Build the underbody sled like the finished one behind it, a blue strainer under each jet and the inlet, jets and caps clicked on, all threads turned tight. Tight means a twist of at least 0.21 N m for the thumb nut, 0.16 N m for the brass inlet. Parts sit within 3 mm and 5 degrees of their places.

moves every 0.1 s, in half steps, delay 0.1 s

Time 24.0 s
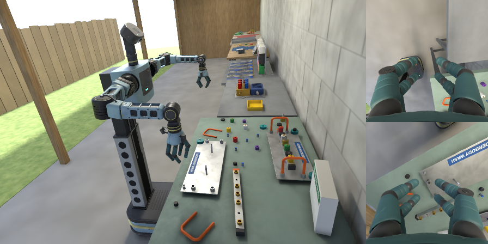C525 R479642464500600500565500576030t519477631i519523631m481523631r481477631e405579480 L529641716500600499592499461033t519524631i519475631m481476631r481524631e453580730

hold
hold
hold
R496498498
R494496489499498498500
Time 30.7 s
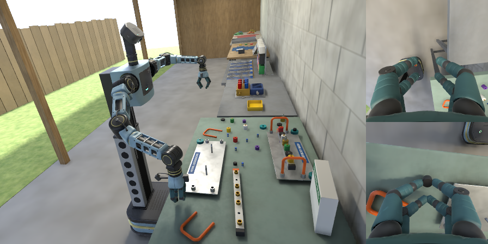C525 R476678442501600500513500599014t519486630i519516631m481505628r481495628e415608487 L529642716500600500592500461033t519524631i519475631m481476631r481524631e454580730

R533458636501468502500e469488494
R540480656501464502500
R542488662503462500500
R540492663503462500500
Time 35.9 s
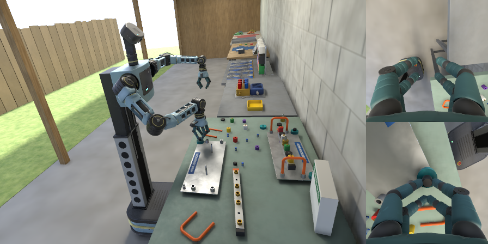C525 R509676565500600500424500564015t519485631i519516631m481506628r481494628e450625516 L529643717500600500592500461033t519524631i519475631m481476631r481524631e454580730

Rt500495500i500504500m500504500r500496500
R497492497
R496482498t500499500i500501500m500506501r500494501
R496478498m500508502r500492502
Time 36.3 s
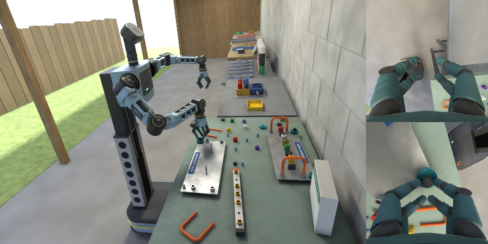C525 R509676565500600500423500564024t519480631i519520631m481509628r481491628e450625516 L529643717500600500592500461033t519524631i519475631m481476631r481524631e454580730

R496480498t500504501i500494500m500501503r500499503
R499486498t500504500m500500502r500500502
R499492498t500505500i500494500m500498501r500502501
Rt500505500i500494500m500496500r500504500
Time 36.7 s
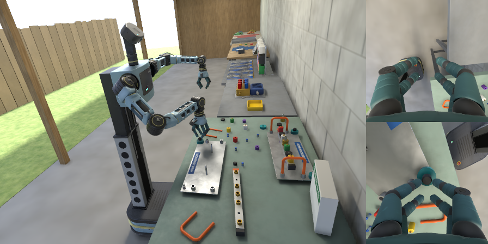C525 R509673565500600500423500564017t519483631i519517631m481514631r481486631e450624516 L529643717500600500592500461033t519524631i519475631m481476631r481524631e454580730

Rt500505500i500494500m500495500r500505500
Rt500505500i500494500
R497502500t500505500i500494500m500496500r500505500
R499510498t500505500i500494500m500495500r500505500
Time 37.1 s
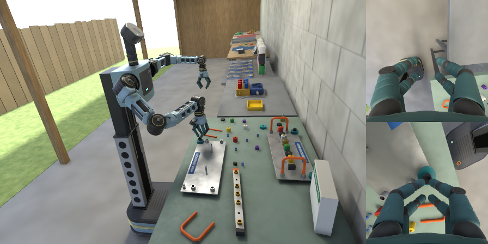C525 R509673565500600500423500564005t519489631i519510631m481509631r481491631e451624516 L529643717500600500592500461033t519524631i519475631m481476631r481524631e454580730

R497520497t500505500
R497526497t500505498i500491496m500492497r500508497
R497534497t500506497m500492496r500508496
R497534497r500508496
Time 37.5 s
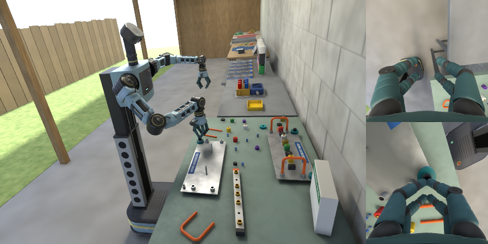C525 R509673565500600499423501564000t519492632i519506631m481507631r481494631e451624516 L529642717500600500592500461033t519524631i519475631m481476631r481524631e454580730

hold
hold
hold
hold
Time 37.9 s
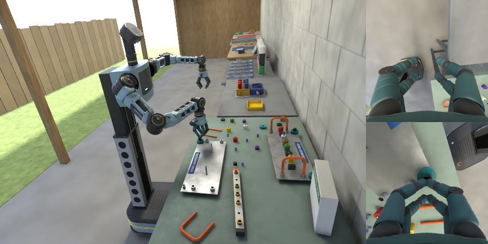C525 R509674565500600498423501564000t519492630i519505630m481506631r481494631e451624517 L529643717500600500592500461033t519524631i519475631m481476631r481524631e454580730

R496512495
R497494487t500505499
R494472451504494499500t500499500i500500499m500500499r500500499
R488448409504488499500t500487501i500513501m500513500r500487500
R482432373502482499500t500480500i500522501m500521500r500479500
